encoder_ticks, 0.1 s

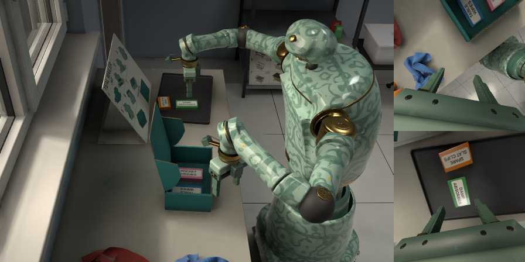R joints 71 66 -50 107 123 -126 83, 501 -375 817, -1 0 -100, -6 -100 0, 69. L joints 110 66 -78 122 144 -127 43, 456 297 919, 0 0 -100, -85 -53 0, 69. Torso joints 174. Base. Camera 688 1274 1941, -11 -77 -63, -99 11 4
2860,2798,1475,3271,3450,620,2997,69,3297,2804,1159,3431,3682,607,2535,69,174,0,0,2048

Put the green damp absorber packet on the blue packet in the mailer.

2826,2789,1481,3260,3405,652,2969,69,3297,2802,1159,3430,3682,607,2535,69,174,0,0,2048
